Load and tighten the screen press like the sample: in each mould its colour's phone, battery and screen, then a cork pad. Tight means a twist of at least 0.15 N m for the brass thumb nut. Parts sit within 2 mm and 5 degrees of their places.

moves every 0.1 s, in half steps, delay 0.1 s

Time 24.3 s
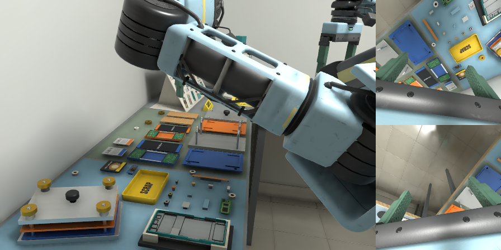C521 R605539469500600500415500448110e678501485 L509551445500600501415500448110e486508373

hold
R499504516
R498508544
R497514566
R495516578
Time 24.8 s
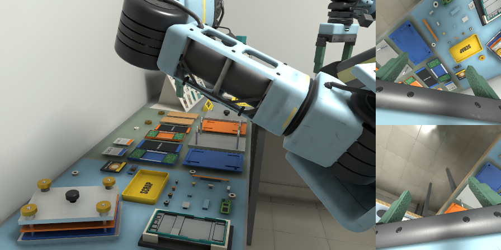C521 R604540477500600500415500448110e678504487 L509551445500600501415500448110e486508373

R497514575e500514506
R497512560
R498506537
R499502515
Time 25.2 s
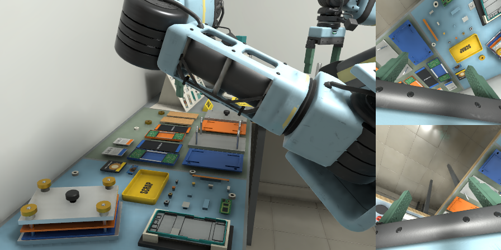C521 R604543490500600500415500448110e678506488 L509551445500600501415500448110e486508373

hold
R500500500
hold
B502499502
B507495507
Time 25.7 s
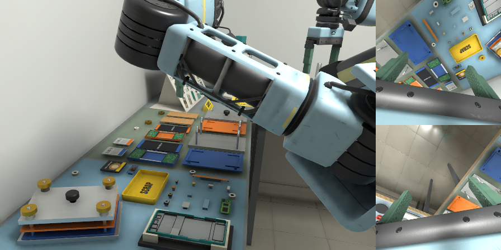C521 R604543491500600500415500448110e678507488 L509551445500600501415500448110e486508373

B513490514
B520484521
B527480528
B532476533
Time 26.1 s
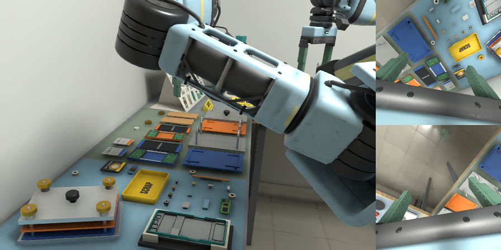C521 R599543496500600500417500445110e674507497 L506551447500600501417500444110e487508374

B537473538
B541471542
B544469546
B546467548
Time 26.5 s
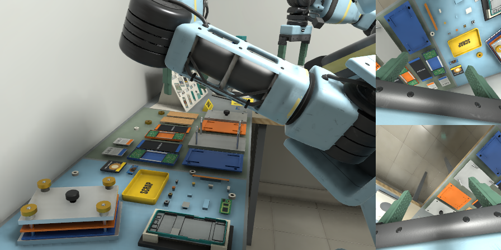C521 R586543512500600500424500436110e659507521 L499551453500600501424500435110e487508378

B548466549
B548466550
B547467549
B545468547
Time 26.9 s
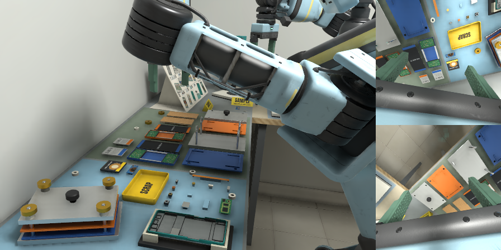C521 R564543531500600500434500425110e636507551 L488551459499600501435500424110e487508383

B542469544
R501500498 B539472540
B534475535
B529479530
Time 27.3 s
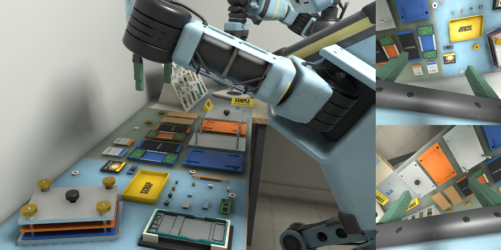C521 R543543545500600500445500416110e611507574 L477551463499600500445500416110e487508388

B523483524
B516488518
B509493511
hold
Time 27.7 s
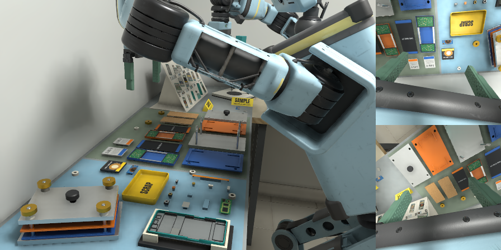C521 R529543552500600500452500412110e595507586 L470551465500600500453500412110e486508390

hold
hold
hold
hold
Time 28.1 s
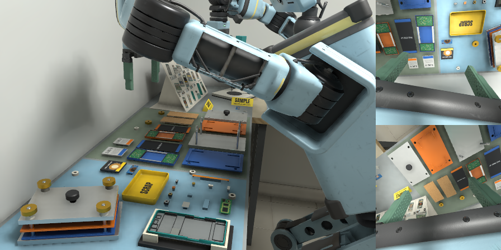C521 R529543551500600500452500412110e595507586 L470551464499600501453500412110e486508390

hold
B504500497
B507499495
B507499496
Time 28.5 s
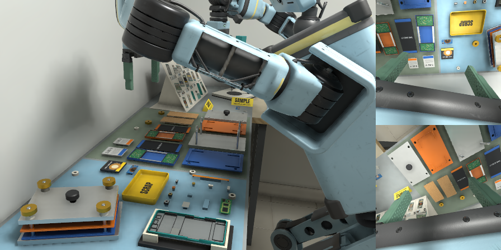C521 R529543551500600500452500412110e595507586 L470551465499600501452500412110e486508391

hold
hold
hold
hold
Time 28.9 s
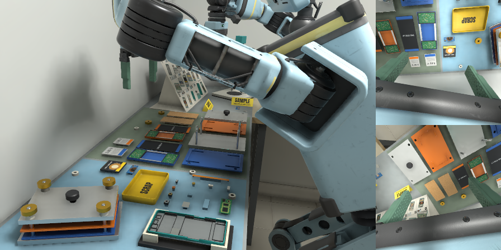C521 R528543554500600500451500413110e594507588 L468551467500600500452500412110e484508393

hold
hold
hold
L529520501500496500486
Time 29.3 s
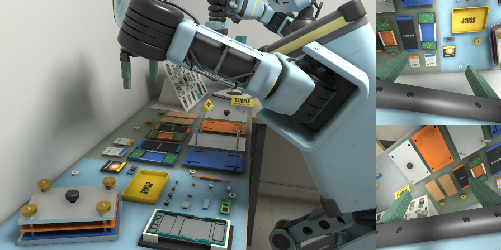C521 R528543553500600500451500413110e594507588 L468551467500600500452500412110e484508393

L560542503500492500500
L577556502499492502500
L583560502501490503500
L585560505502490501500e497506501
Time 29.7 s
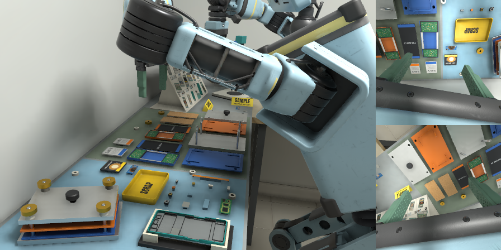C521 R528543553500600500451500413110e594507588 L479559468498600500456500410096e483510391

L583560504500490500500e497502509
L585560503500490500500
L585560503500490500500
L585560503502490501500
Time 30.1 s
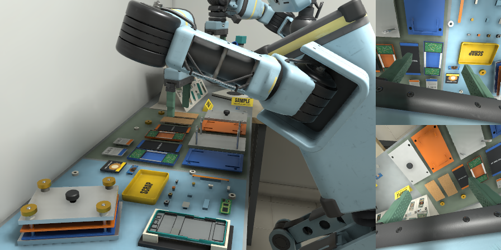C521 R528543553500600500451500413110e594507588 L497572469497600501463500407096e483511394

L585560505502490501500
L583560504500490500500e495506559
L583558504499490502500
L585558503499490502500
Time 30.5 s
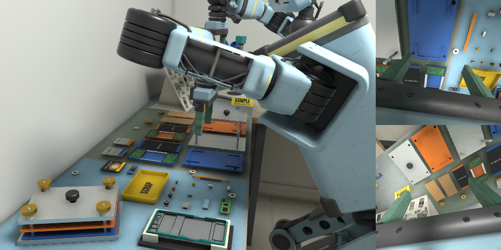C521 R528543553500600500451500413110e594507588 L516586470496600501470500405096e481514404

L583558502500490500500
L566548503502490501500
L547534503
L529520501500496500500
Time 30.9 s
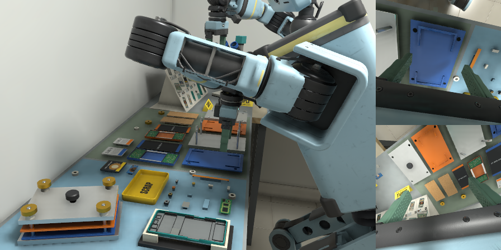C521 R528543553500600500451500413110e594507588 L533598470495600501477500403096e481518422

L515510501e505498518
Le503494505
hold
hold
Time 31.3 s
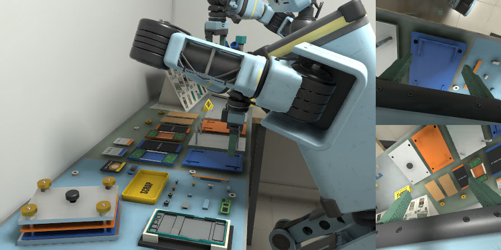C521 R528543553500600500451500413110e594507588 L537601471495600501479500402096e483519427

hold
L496518505
L495536509502498501500
L496542505
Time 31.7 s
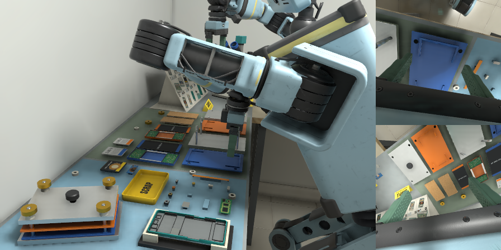C521 R528543553500600500451500413110e594507588 L537603471495600501479500402096e482522428

L499540502
L500530500
L500518500
hold
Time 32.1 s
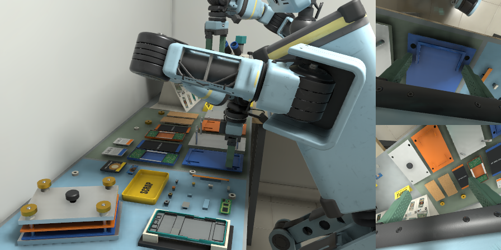C521 R528543553500600500451500413110e594507588 L537610472495600501480500402096e482527429

hold
L500504500498500499460
L500502500498500499460
L500502500500500500460
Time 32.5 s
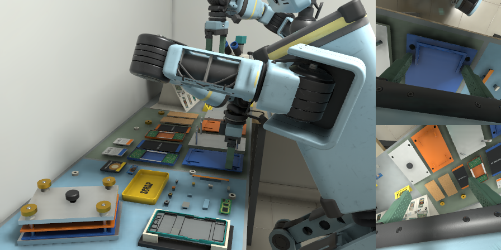C521 R528543553500600500451500413110e594507588 L537611472495600501480500402093e482527430

L500502500500500500490
L500502500500500500490
L500502500500500500490
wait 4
L500494500
L500482500
L498464499
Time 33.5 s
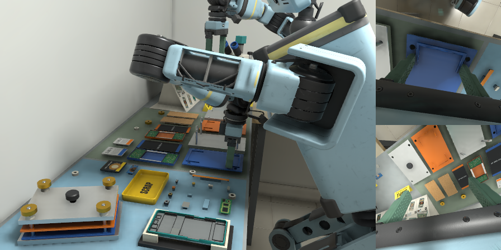C521 R528543553500600500451500413110e594507588 L537611472495600501480500402084e482527429

L498452499e507460492
L500440500
L501434504
L499436515
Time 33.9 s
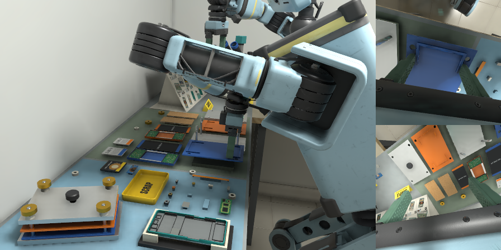C521 R528543553500600500451500413110e594507588 L537601472495600501480500402084e482520427

L499446529
L501466547
L501484561e517490544
L501494568e518494548
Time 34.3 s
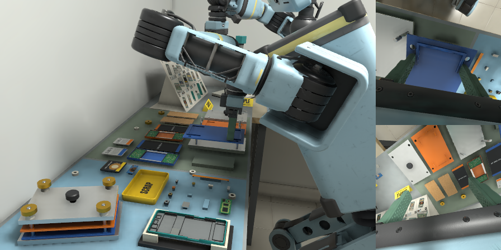C521 R528543553500600500451500413110e594507588 L537590478495600501480500402084e484514428

L501496568
L501498568
L501500568
L499500567
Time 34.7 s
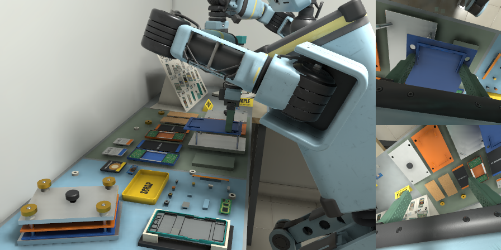C521 R528543553500600500451500413110e594507588 L537589493496600501480500402084e488514439

L500498563
L501498555
L501498547
L501498530
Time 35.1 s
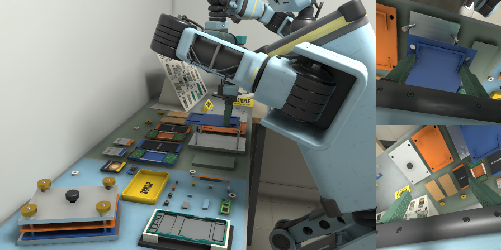C521 R528543553500600500451500413110e594507588 L537589506496600501480500402084e492517448

L499498515
hold
hold
hold
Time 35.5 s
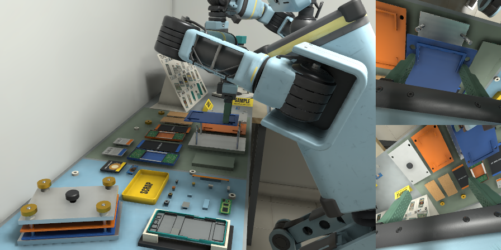C521 R528543553500600500451500413110e594507588 L537589511496600501480500402084e494518451

L521502494e510492509
L539506490e515492518
L532510492e510498514
L514514496e504506508
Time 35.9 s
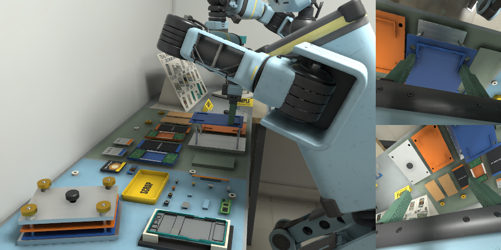C521 R528543553500600500451500413110e594507588 L542590510495600501480500402084e495517452

L503516499e501508504
L501516498e499506502
hold
L502502501
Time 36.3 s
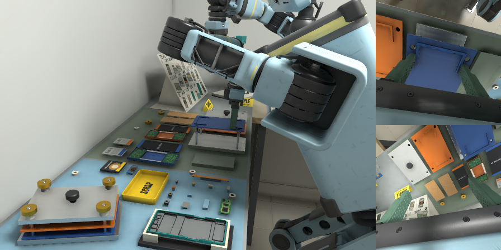C521 R528543553500600500451500413110e594507588 L543594509496600501480500402084e496518454

hold
hold
L498520499
L500540500
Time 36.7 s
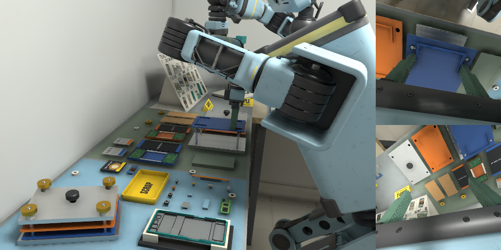C521 R528543553500600500451500413110e594507588 L543594509495600501480500402084e496519454

L500548500
L500546500
L500544500
L500540500
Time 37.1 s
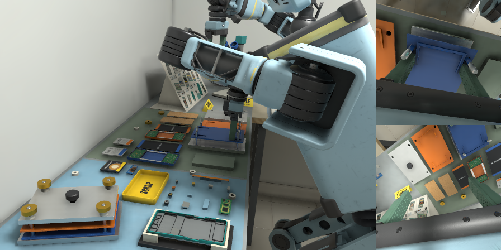C521 R528543553500600500451500413110e594507588 L543605509496600501480500402084e496524456

L500528500
L501516498
hold
L500500500
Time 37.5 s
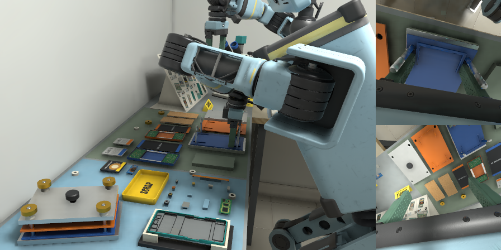C521 R528543553500600500451500413110e594507588 L543611509495600501480500402084e496528457

hold
hold
L500502500500500500510
L500502500500500500508
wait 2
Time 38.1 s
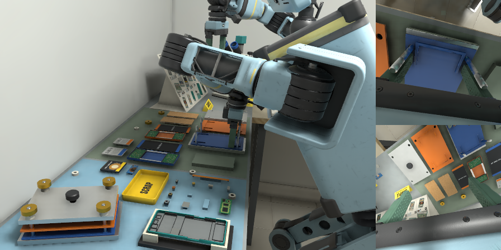C521 R528543553500600500451500413110e594507588 L543611509495600501480500402093e496528457

hold
hold
L500464500
L498426499e500454487
L494412498e498444480
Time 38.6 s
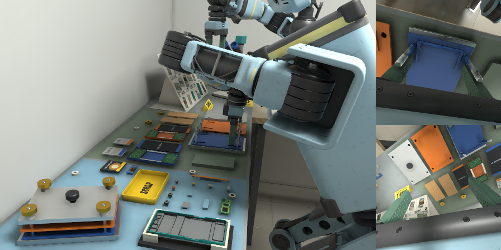C521 R528543553500600500451500413110e594507588 L543605509495600501480500402092e496527456

L485416493500500500495e495452475
L464440482498502499500e480466458
L440466472499502497500
L420486463
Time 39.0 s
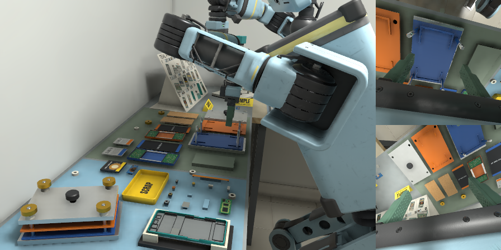C521 R528543553500600500451500413110e594507588 L538590506496600501479500402087e494516450

L407496457499502497500
L404502454
L404502454501502498500
L404508454e474510418
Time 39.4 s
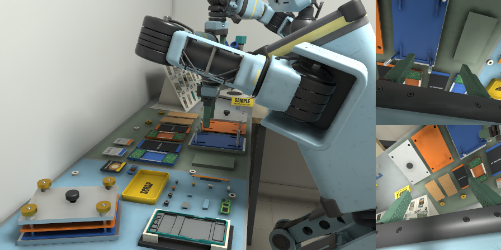C521 R528543553500600500451500413110e594507588 L517589497497600501478500402087e485518432

L406516454498502499500e481512429
L407524457498502499500e484522434
L409536455499502497500e488526441
L413544459
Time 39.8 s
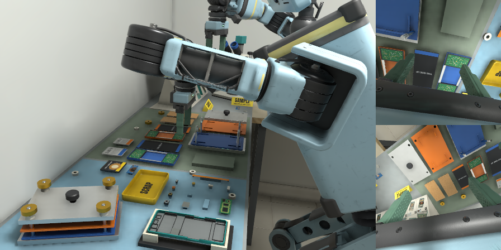C521 R528543553500600500451500413110e594507588 L497593487499600501476500403087e480521415

L420550461
L435546468500502500500
L451536477
L470520488
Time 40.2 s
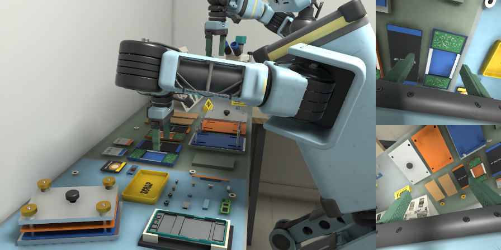C521 R528543553500600500451500413110e594507588 L480603479500600500475500403087e478528405

L487510494
L494502498
L498500499
hold
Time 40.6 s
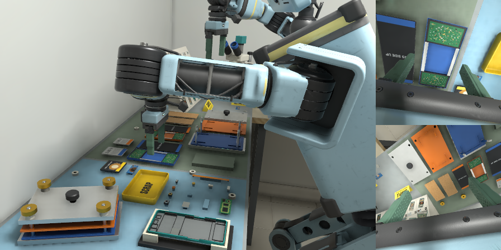C521 R528543553500600500451500413110e594507588 L477605477500600500475500403087e478530403

hold
L503522497
L504544495500498500500
L501540496
L500522500
